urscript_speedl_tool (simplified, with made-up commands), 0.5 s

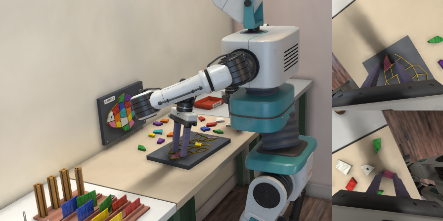R 269 725 1990, 9 99 4, 40 0 -91, 40. L -1 710 1703, -19 98 -10, -49 -1 87, 53. Base. Camera 751, -2 30 95, 100 8 0

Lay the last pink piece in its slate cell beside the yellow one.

right: speedl(in_tool([-0.070, 0.033, -0.079, 0.10, 0.01, -0.83]), a=5)
right: rq_move(187)
left: speedl(in_tool([-0.017, 0.104, -0.037, 0.06, -0.16, -0.30]), a=5)
left: rq_move(150)
set_base([0.000, 0.000, 0.000])
